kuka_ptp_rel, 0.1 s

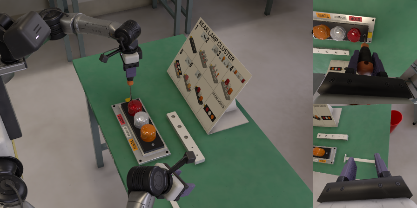R joints 61 73 -48 129 -117 70 41, 500 -328 1061, 70 16 -69, 23 -97 0, 48. L joints 94 42 -84 94 -86 98 -134, 557 223 1033, 0 0 -100, 12 99 0, 31. Torso joints 278. Base. Camera 171 -854 1979, 30 65 -70, 91 -41 1

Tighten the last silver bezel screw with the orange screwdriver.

L: PTP_REL {A1 0.00, A2 0.02, A3 -0.01, A4 0.09, A5 -0.02, A6 -0.03, A7 11.66}
L: GRIP(0.0)
